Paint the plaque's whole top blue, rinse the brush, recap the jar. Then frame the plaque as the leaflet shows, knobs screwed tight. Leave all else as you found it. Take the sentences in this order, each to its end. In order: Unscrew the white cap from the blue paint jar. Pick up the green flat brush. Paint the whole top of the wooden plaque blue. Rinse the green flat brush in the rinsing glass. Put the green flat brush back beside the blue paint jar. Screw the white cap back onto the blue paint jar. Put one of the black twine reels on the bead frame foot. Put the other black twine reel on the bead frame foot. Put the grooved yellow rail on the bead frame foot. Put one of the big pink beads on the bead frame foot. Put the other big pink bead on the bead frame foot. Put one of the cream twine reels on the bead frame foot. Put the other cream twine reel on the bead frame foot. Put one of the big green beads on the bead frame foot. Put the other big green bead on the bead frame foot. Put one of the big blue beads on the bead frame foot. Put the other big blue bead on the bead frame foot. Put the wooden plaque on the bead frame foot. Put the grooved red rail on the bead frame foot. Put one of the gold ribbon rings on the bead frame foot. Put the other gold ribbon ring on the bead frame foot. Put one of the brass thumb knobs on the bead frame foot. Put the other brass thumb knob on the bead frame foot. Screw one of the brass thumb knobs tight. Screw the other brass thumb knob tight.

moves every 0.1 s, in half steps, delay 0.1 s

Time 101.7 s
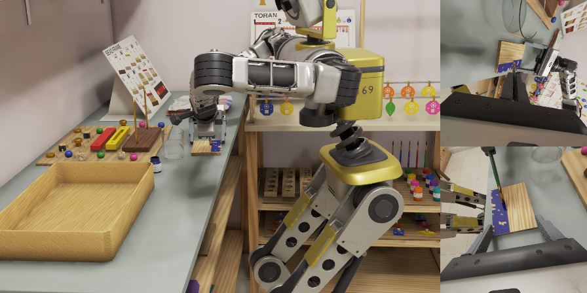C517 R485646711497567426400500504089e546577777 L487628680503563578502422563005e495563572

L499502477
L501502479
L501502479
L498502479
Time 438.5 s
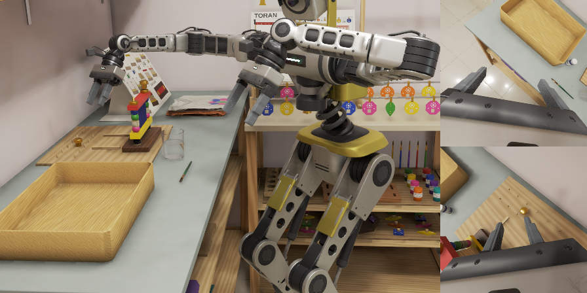C517 R393617720465578448419503559044e473577784 L506591584446581477460500592110e602558572

R451556476495470509500
R457556479496470507500
R466542484496476504500
R477526489497486503500
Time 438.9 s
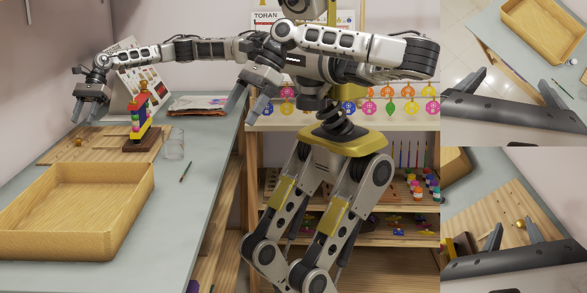C517 R383629715475574438408501539047e464583770 L506591584446581477460500592110e602558572

R490512496500494503500
R497504500500498503500
hold
hold
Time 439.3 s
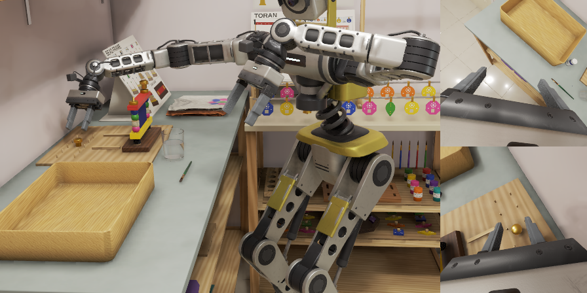C517 R381632714477573436406500534047e463584768 L506591584446581477460500592110e602558572

R500510500
R499522501
R497532500
R497536500
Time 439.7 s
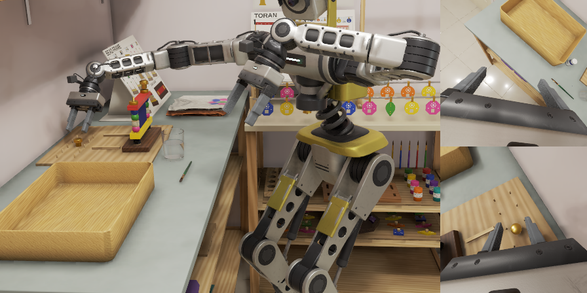C517 R380635714477573436406500534047e463586766 L506591584446581477460500592110e602558572

R499534501
R499526501
R499514501
hold
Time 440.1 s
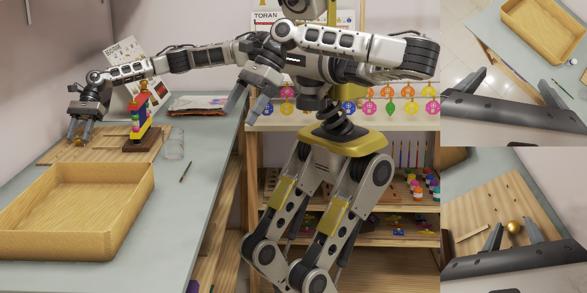C517 R380641715477573436406500534047e462588765 L506591584446581477460500592110e602558572

hold
R500500500500500500460
R500500500500500500460
R500500500500500500460
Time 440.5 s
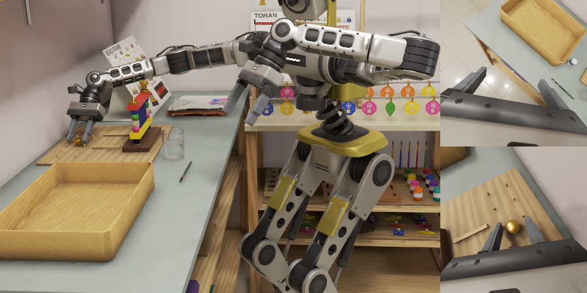C517 R380642715477573436406500534032e462588765 L506591584446581477460500592110e602558572

R500500500500500500490
R500500500500500500490
R500500500500500500490
hold
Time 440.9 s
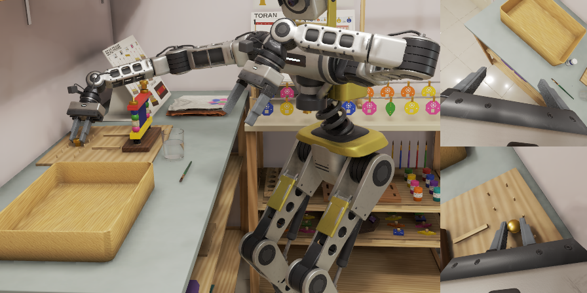C517 R380641715476573436406500534026e462588765 L506591584446581477460500592110e602558572

hold
hold
hold
R500484500
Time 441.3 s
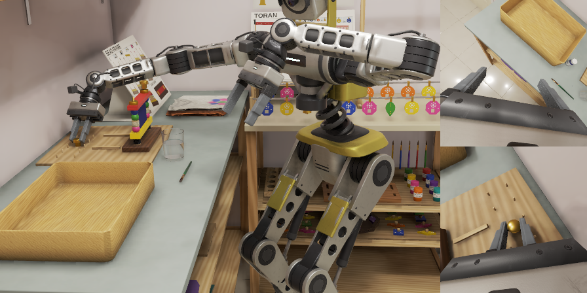C517 R380641715476573436406500534026e462588765 L506591584446581477460500592110e602558572

R503466500
R514448494500504500500
R531436485500510500500
R549436477500514500500
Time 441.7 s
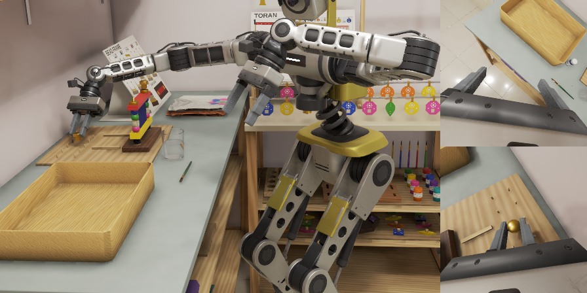C517 R382633713475573437407500537026e465583772 L506591584446581477460500592110e602558572

R564442472499516499500
R568444468499518499500
R570444467499520499500
R570444467499518499500
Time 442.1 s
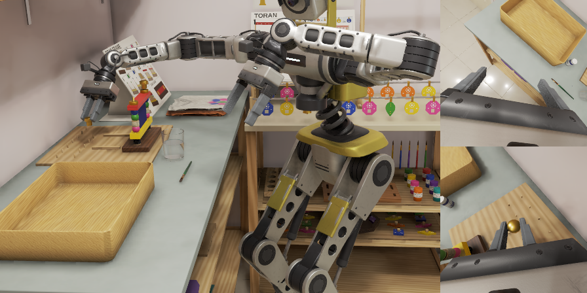C517 R396620707466573441413499549026e473577784 L506591584446581477460500592110e602558572

R568444468499518499500
R568446468500520497500
R570446469501520499500
R566448471500518500500
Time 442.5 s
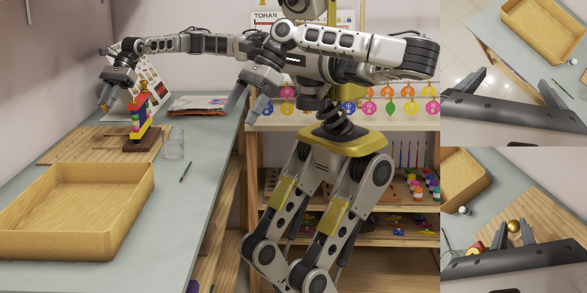C517 R413606699457573447422499563026e477575788 L506591584446581477460500592110e602558572

R559452473499516499500
R545464479499512499500
R531476485500508500500
R515488492500504500500
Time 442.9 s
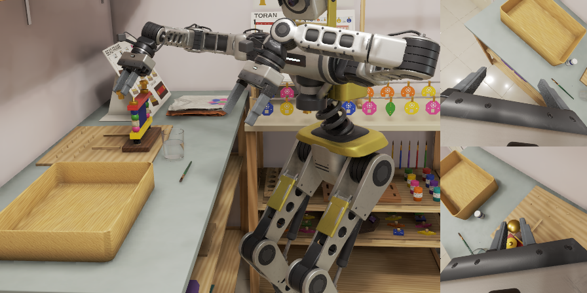C517 R423598695452573451428500570026e476574787 L506591584446581477460500592110e602558572

hold
hold
R513500509
R526502519
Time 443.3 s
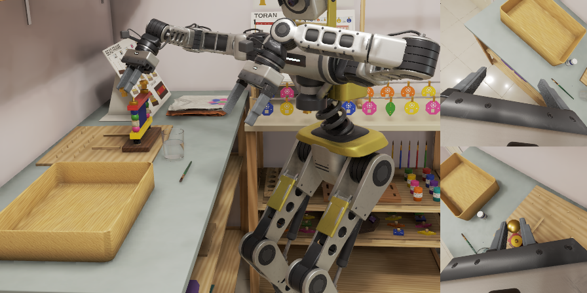C517 R424597695452573452429500570026e476574787 L506591584446581477460500592110e602558572

R528504520
R522506515
R512506508
hold
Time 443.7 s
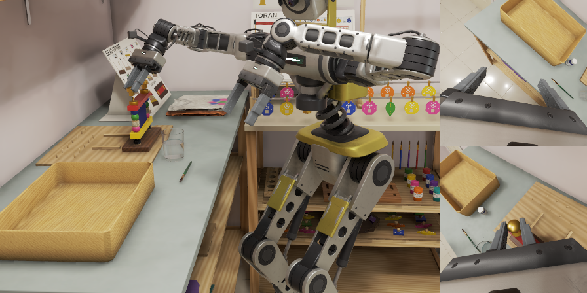C517 R429598698452573452429500570026e480574791 L506591584446581477460500592110e602558572

R500506500501500499500
R499512499
R500514500
R501514499
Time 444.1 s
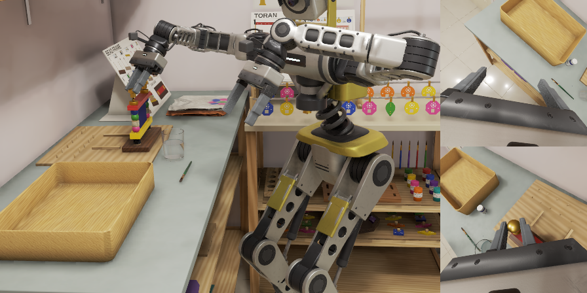C517 R429599699452573452429500570026e480574791 L506591584446581477460500592110e602558572

R499510499
hold
hold
hold
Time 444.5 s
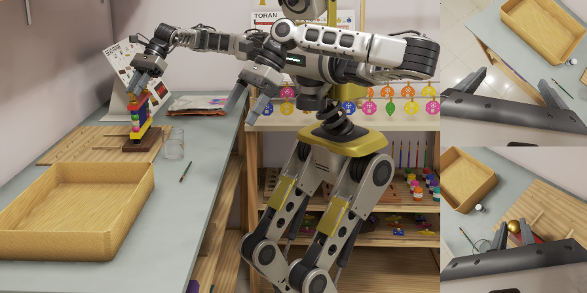C517 R430601699452573452429499570026e480574791 L506591584446581477460500592110e602558572

R501502499499500499518
hold
R499500499
hold
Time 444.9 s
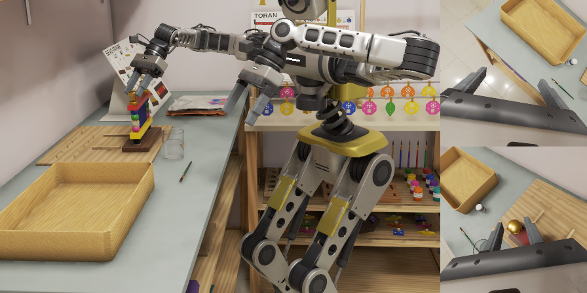C517 R430601698452573452429500570044e480574791 L506591584446581477460500592110e602558572

hold
hold
R500482500
R503464497500502500505
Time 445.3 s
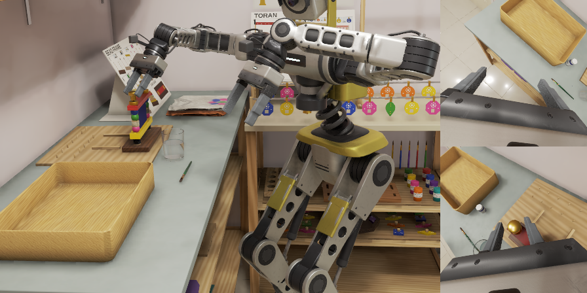C517 R430601698452573452429500570044e480574791 L506591584446581477460500592110e602558572

R513452480503504497500
R525448458507504493510e456476451
R535454439508506491500e442470430
R539462435508506491504e445468421
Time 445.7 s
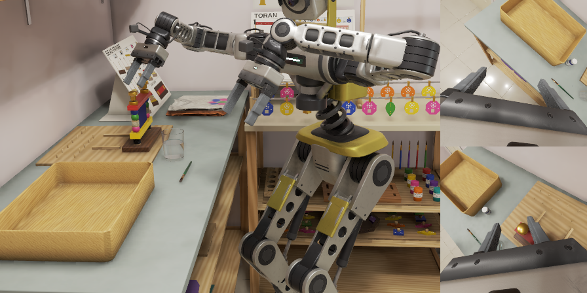C517 R433590692453576455431500572057e471570781 L506591584446581477460500592110e602558572

R532476448508506491500e458474433
R523484464505504494500
R512492481
hold
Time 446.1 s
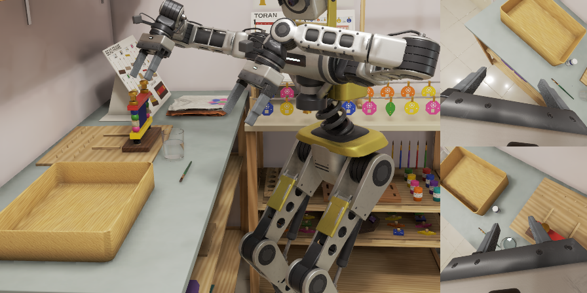C517 R440585682456581461434500575061e465566771 L506591584446581477460500592110e602558572

R500500500500500500500
hold
B500500499
B500500494
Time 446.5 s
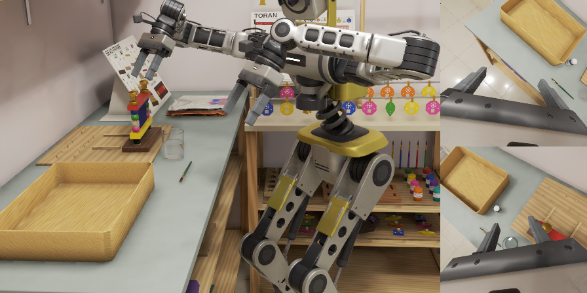C517 R440585681456581461434500575061e465566771 L506591584446581477460500592110e602558572

B500500483
B500500471
R500500503 L499500501 B500500460
R500500503 L499500501 B500500450
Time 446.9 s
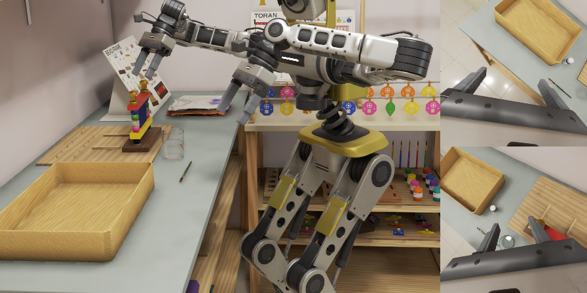C517 R439585690454581464439500579061e471566779 L499591589445581480466500594110e591558570

L499500501 B500500441
R499500501 L499500501 B500500434
L499500501 B500500429
B500500426
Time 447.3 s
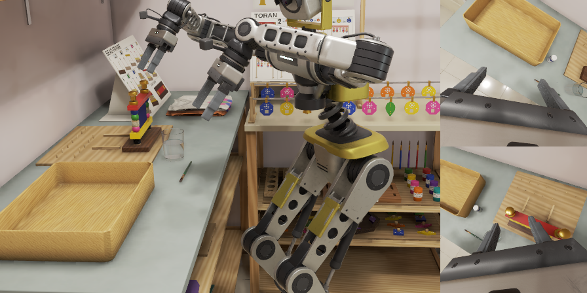C517 R440585715448581473455500589061e490566798 L479591605442581491484500599110e565558568

B500500425
B500500426
B500500429
B500500433
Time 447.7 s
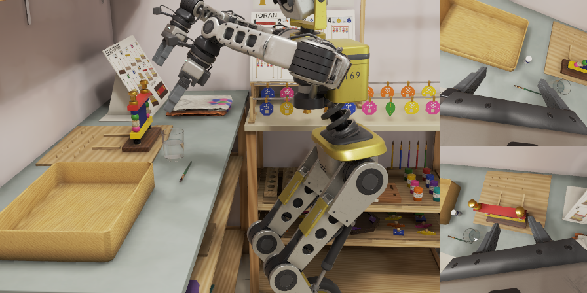C517 R448585745443581486477500597061e515566814 L460591628442581505508500600110e536558573

B500500439
B500500448
B500500458
B500500468
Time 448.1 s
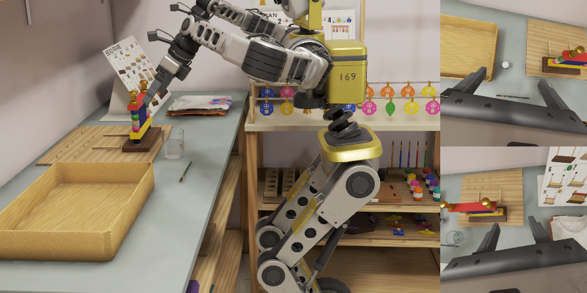C517 R459585766441581496494500600061e535566821 L450591649443581515525500597110e516558581

L501500499 B500500480
R499500499 B500500491
R498500496 L501500496
L500500497
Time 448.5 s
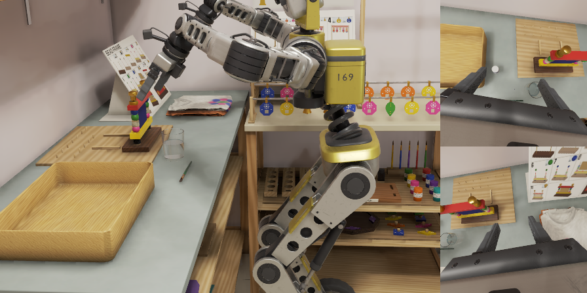C517 R462585772441581500500500600061e540566823 L448591656444581518530500595110e512558583

hold
hold
R494502492501496496500 L499500504503494497500
R484506482503490491497 L496500507505488494493
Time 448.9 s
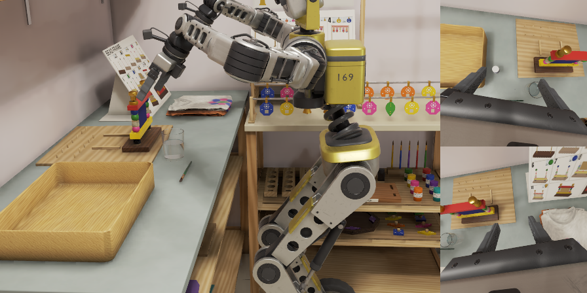C517 R462585772442581499499500600061e538566822 L448591655444581518530500596110e512558583

R474510473505484486500 L493502513508482491500
R469510463508478480500 L491502519512476490495
R465512456509476478500 L491502522514470488500
R462512456509474478496 L491502522514470488494
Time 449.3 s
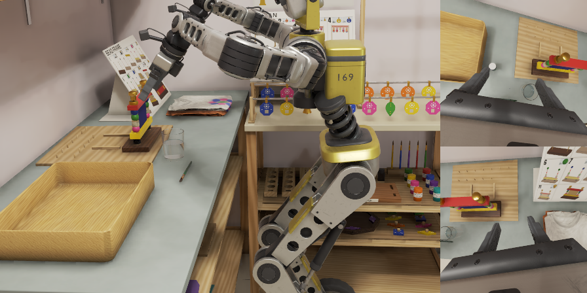C517 R456587765453588496485496599058e526563815 L446592659447584515514490599098e507556587

R462514456508474477500 L491502524515470487500
R462512456508474477500 L492502523514470485495
R463512457509474478500 L491502522514470485500
R463512457509474478495 L489502523515470487494
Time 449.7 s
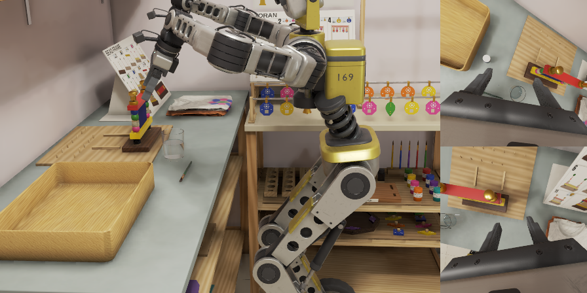C517 R446590754473596494462495592054e512561803 L444592664454588513485479597087e501554593

R463512457508474477500 L489502523514470488500
R463512457508474477500 L492502523512470487495e483486527
R463510460509476478500 L492500523512468487500
R466508463509478481500 L491500522511468488495
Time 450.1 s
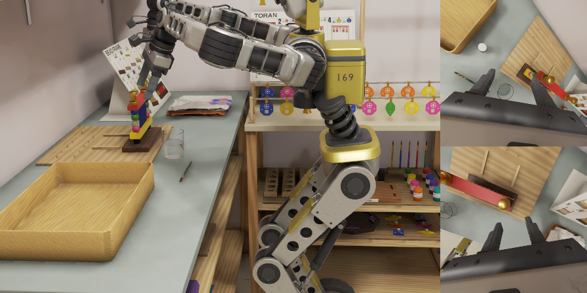C517 R439593745489599496446497584049e500559785 L442593669460591512464473589076e497551600

R472506471507482487500 L491502522511468488500
R481504482504488490497 L489502523510468490494
R491502492 L491500524508468488500
L492500523508466488495
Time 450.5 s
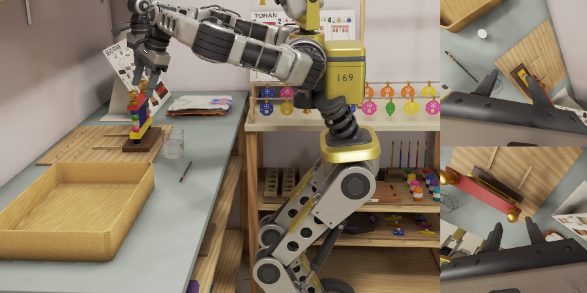C517 R434594740501600500436501577046e496558772 L440593674465593509440471574065e492550607

L492502523508466488500
L492502523508468488494
L491502522507468490500
L491502522507466490495
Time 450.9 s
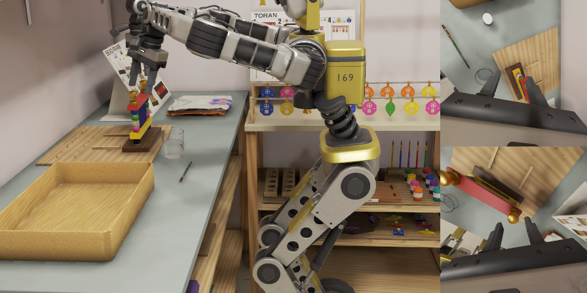C517 R434594740500600500436500577046e496558772 L438593679472596507421473554054e489549614

L489502523508466488500
L491500524508468488500
L492500523507468490500
L492502523504466490500
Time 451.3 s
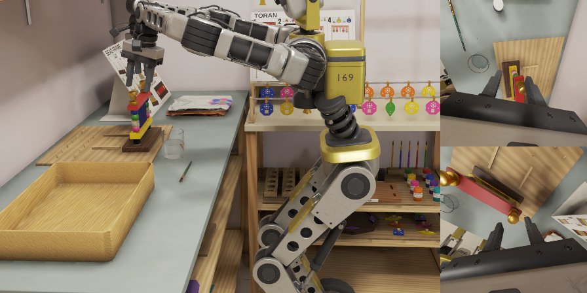C517 R434594740500600500436500577046e496558772 L436593684479598506407478531049e486549621

L489502523503466491500
L491502522503466491497
L491500522501464490500
L491500522501464490500
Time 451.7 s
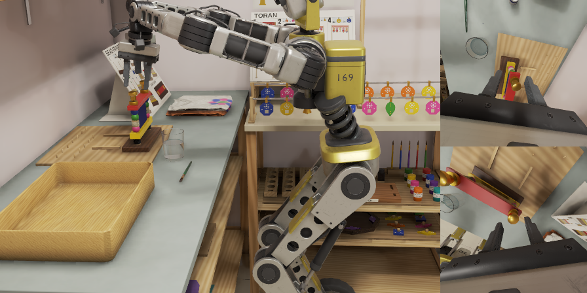C517 R434594740500600500436500577046e496558772 L434594690486599503401486500046e484548631

L492502523500466492500
L491502522500466492500
L489500523503466491500
L492500523503466491500
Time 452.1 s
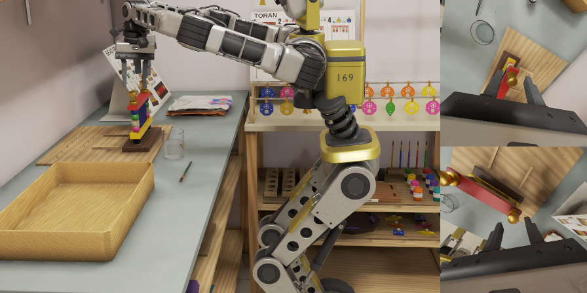C517 R434594740500600500436500577046e496558772 L432594695493600501404493474046e483549640

L492502523500466492500
L491502522500468492500
L493500516500476494500
L496500510500484497500
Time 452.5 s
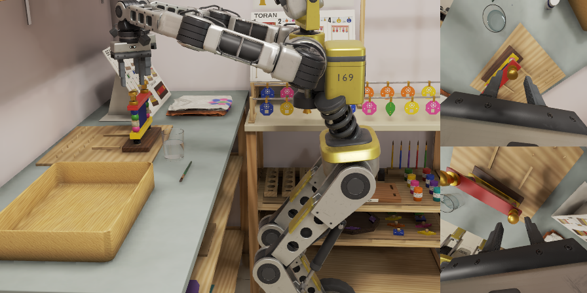C517 R434594740500600500436500577046e496558772 L431594699499600500412499452046e482551650

L497500506501492499500
hold
L500500500
hold
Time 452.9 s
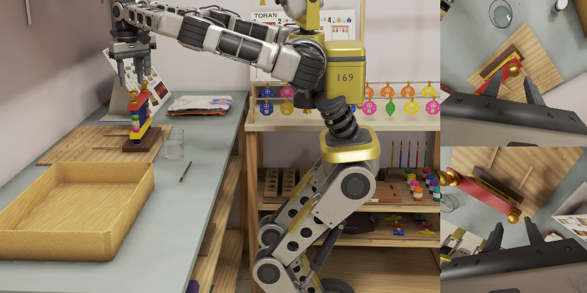C517 R434594740500600500436500577046e496558772 L430594700500600500414500449046e482551651

R500502500 L500502500
R499514501 L501514499
R497528500 L501528499
R497534500 L501534499
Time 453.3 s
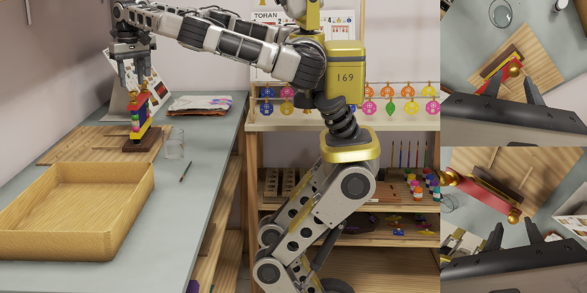C517 R434596740500600500436500577046e496560773 L431596700500600500414500449046e482552650

R499532499 L503532497
R500520500 L503520500
hold
L500500500
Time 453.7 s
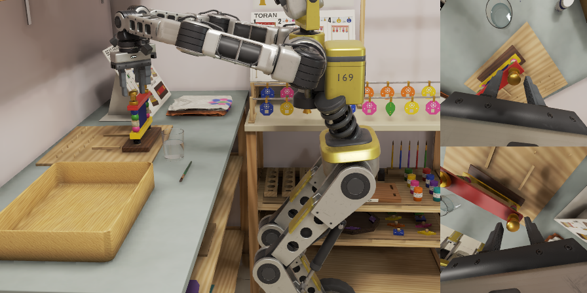C517 R433602740500600500436500577046e495562774 L431602700500600500414500449046e481554648

R500498500500500500460 L500498500500500500460
R499498499500500500460 L500498500500500500460
R500500500500500500473 L500500500500500500472
hold
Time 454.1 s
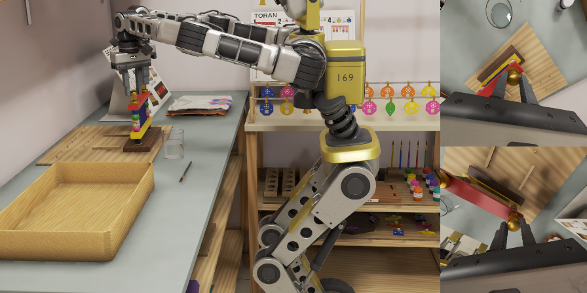C517 R433602740500600500436500577026e495562774 L431602700500600500414500449026e481554648

R500500500
hold
R500502500 L500502500
hold
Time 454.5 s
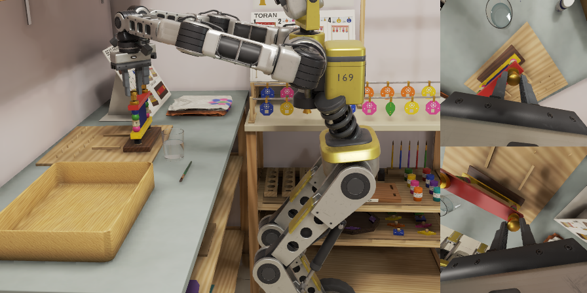C517 R434602740500600500436500577026e495562774 L431602700500600500414500449026e481554648

hold
hold
R500502500500540500500 L499502501500542500500
R500502500500582500500 L499502501500584500500
